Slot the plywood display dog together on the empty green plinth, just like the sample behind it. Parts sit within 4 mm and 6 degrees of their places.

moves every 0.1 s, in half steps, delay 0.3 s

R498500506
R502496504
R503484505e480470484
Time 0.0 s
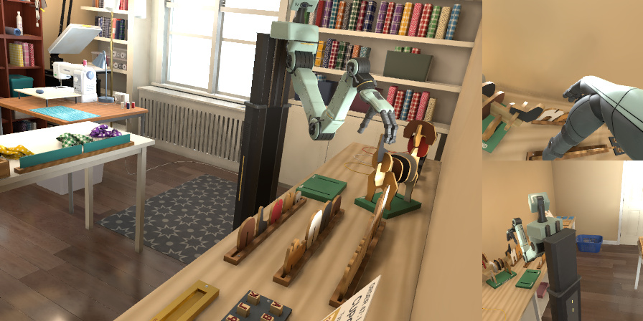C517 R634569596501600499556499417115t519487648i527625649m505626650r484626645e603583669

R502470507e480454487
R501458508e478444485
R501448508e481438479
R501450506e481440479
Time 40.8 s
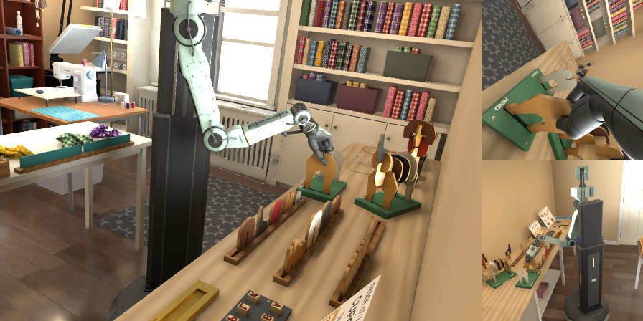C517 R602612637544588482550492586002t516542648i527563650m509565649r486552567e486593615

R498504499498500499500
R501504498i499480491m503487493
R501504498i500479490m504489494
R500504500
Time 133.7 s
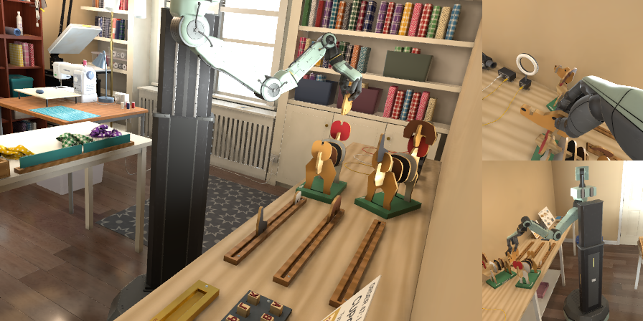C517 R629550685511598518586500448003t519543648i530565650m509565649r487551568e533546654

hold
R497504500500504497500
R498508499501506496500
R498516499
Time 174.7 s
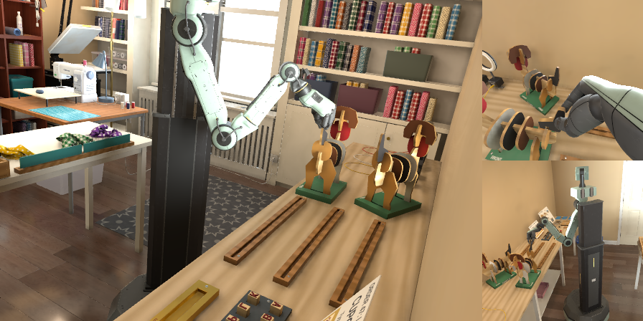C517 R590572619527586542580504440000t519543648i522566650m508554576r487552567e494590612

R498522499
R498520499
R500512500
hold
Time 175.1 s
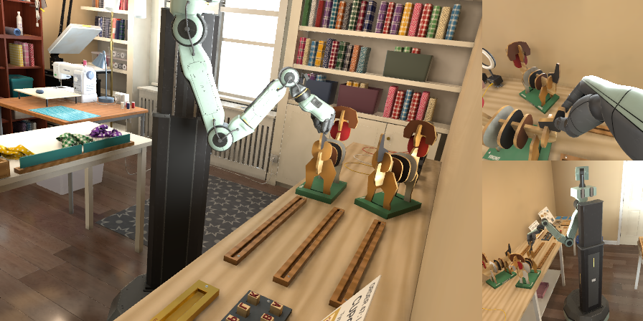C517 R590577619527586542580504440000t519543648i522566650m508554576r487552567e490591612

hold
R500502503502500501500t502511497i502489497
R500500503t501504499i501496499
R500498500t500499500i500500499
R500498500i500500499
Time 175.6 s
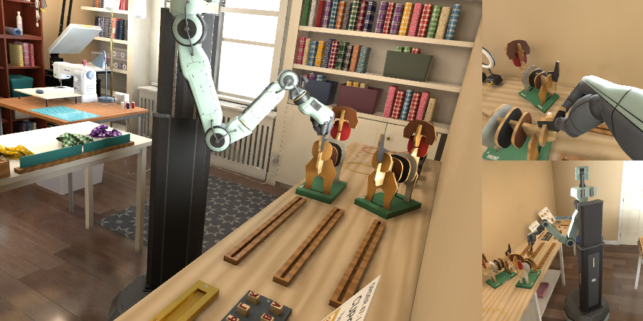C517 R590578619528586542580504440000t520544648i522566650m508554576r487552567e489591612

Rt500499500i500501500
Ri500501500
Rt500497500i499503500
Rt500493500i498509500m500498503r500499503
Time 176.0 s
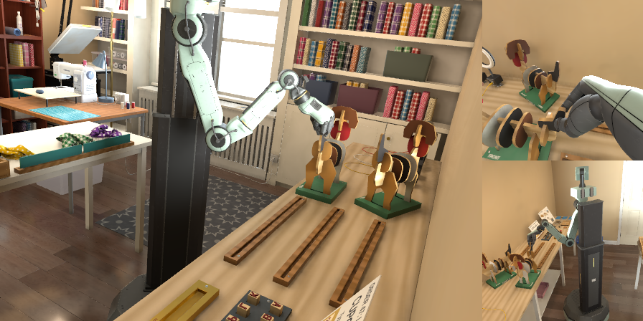C517 R590577619527586543580505440000t519541649i522567650m508554576r487552567e489591612

Rt500491500i498510500m500499505r500499506
Rt500495500i499507500m500499510r500499506
Rr500499507
R500496500i500501500m500500504r500499506
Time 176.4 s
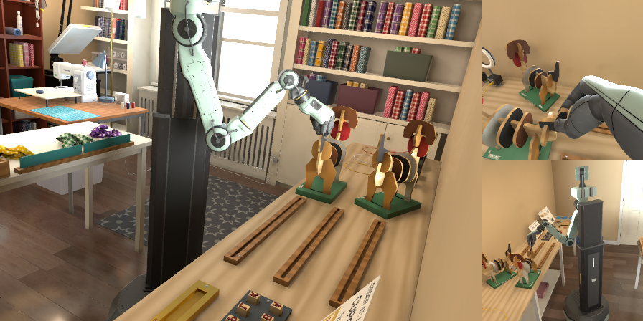C517 R590577619527586543580505440006t519537649i521573650m508553577r487551569e489591612

R500474500t500497500i499504500m499500503r500498505
R498450499t500493500i499507500m499500503
R494434488500502497500t500491500i499510500r500499502
R490434474502504494500m500500502
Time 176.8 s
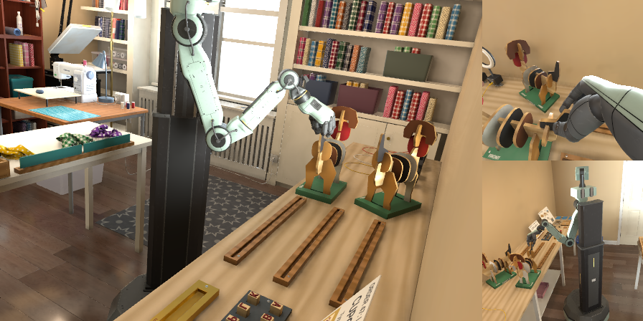C517 R590576619527586543580505440012t519534649i520578650m508553585r487550577e491591612

R484476446505504494500m500500502
R480526422505504497500i500501500
R487558418505502504500
R495572424501498511500
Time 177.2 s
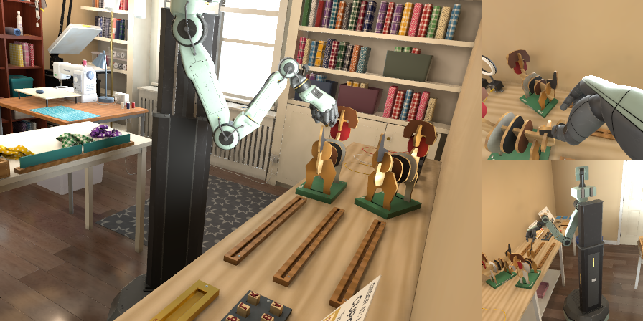C517 R589563615531585543578503438026t519525649i520588650m508552588r487548580e496588609

R500574430498496509500
R499568435495496503500
R495554445494498498500
R493538461495500496500
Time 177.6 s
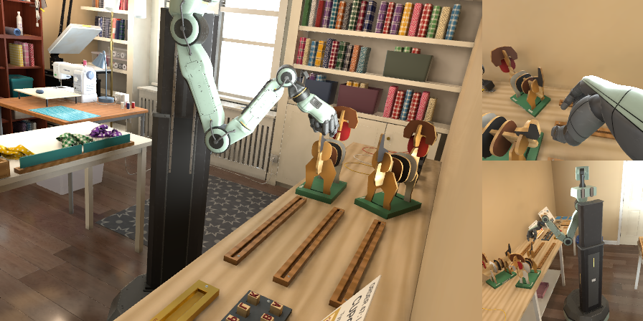C517 R587576598527585545578508438027t519525648i520588650m508552590r487548580e488591603

R495520481
R499506494
hold
hold
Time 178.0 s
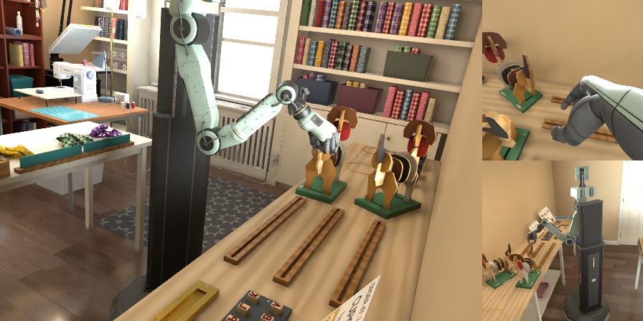C517 R586587587527586543580505440027t519525648i520588650m508552590r487548580e482593602

hold
hold
hold
hold
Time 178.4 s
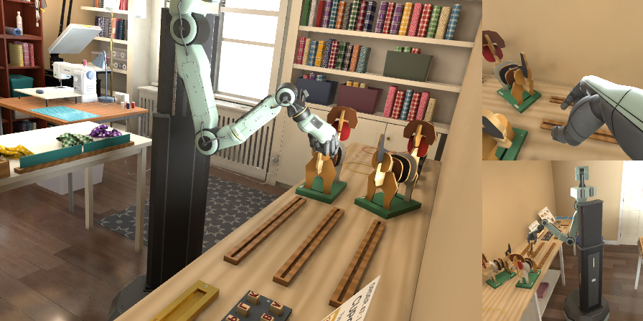C517 R586587587527586543579505439027t519525648i520588650m508552590r487548580e482593602

hold
hold
hold
hold
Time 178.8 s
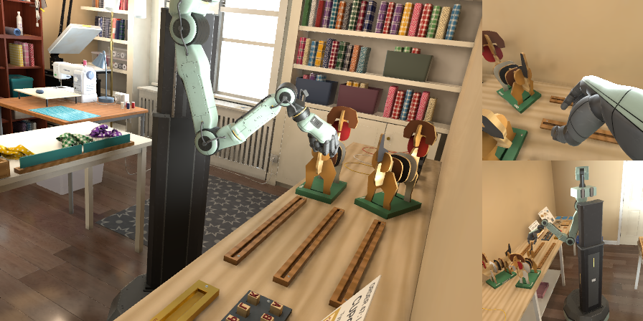C517 R586587587528586543579505439027t519525648i520588650m508552590r487548580e482593602

hold
hold
hold
hold
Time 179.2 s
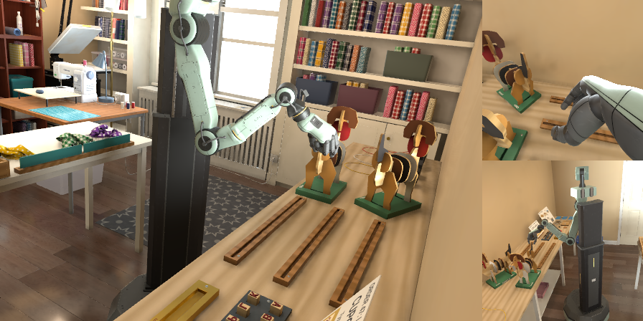C517 R586587587528586543579505439027t519525648i520588650m508552590r487548580e482593602

hold
hold
hold
hold
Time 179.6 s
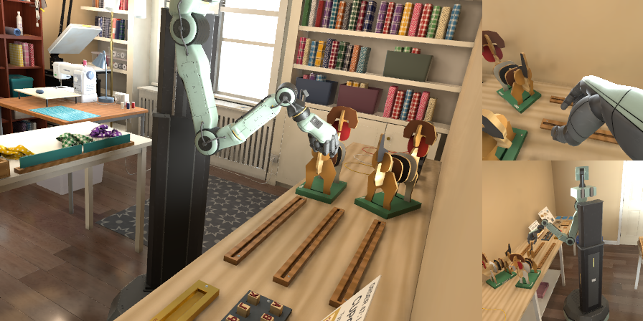C517 R586587587528586543579505439027t519525648i520588650m508552590r487548580e482593602

done
